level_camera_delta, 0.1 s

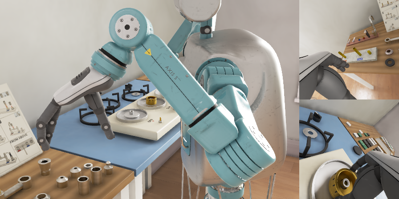R 83 553 1761, 0 100 0, 14 0 99, 39, tips 15 10 124, 15 83 126, 6 44 63. L -137 286 619, 0 100 0, 97 0 24, 96, tips 15 12 123, 21 -106 124, 4 -106 125. Base. Camera 628, -1 33 95, 100 2 0

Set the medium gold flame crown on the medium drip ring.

R500499500500500500499t500499500i500501500m500499500 L500500500 B500500500
